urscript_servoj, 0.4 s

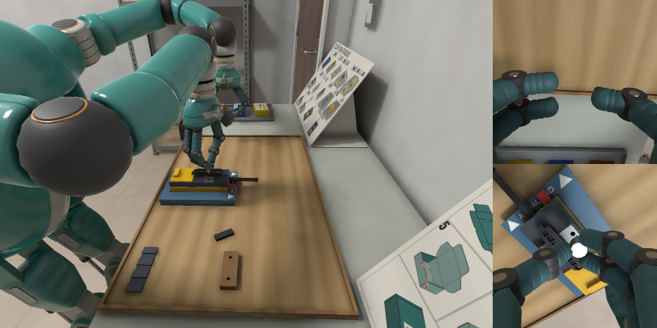R joints 99 37 -63 100 88 -99 -151, 443 -8 119, 0 0 -100, -57 -82 0, 5, tips 0 -11 146, 12 12 147, -12 11 147. L joints 107 79 -87 112 -80 80 -126, 461 258 115, 0 0 -100, -100 0 0, 25, tips 0 21 129, 12 -20 131, -12 -20 130. Torso joints 437. Base. Camera 553 -517 430, -4 84 -54, 100 4 -2
servoj([1.7343, 0.6440, -1.0950, 1.7537, 1.5333, -1.7303, -2.6404]) # right
rq_move(245) # right
set_thumb([0.000, -0.011, 0.146]) # right
set_index([0.012, 0.012, 0.147]) # right
set_middle([-0.012, 0.011, 0.147]) # right
servoj([1.8750, 1.3870, -1.5099, 1.9483, -1.3915, 1.3909, -2.1934]) # left
rq_move(205) # left
set_thumb([0.000, 0.021, 0.129]) # left
set_index([0.012, -0.020, 0.131]) # left
set_middle([-0.012, -0.020, 0.130]) # left
set_torso([0.437])
set_base([0.000, 0.000, 0.0000])

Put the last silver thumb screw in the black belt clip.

servoj([1.7200, 0.6172, -1.1120, 1.7477, 1.5084, -1.7101, -2.8162]) # right
rq_move(255) # right
set_thumb([0.000, -0.005, 0.144]) # right
set_index([0.012, 0.007, 0.145]) # right
set_middle([-0.012, 0.007, 0.146]) # right
rq_move(204) # left
set_index([0.012, -0.021, 0.130]) # left
set_middle([-0.012, -0.021, 0.130]) # left
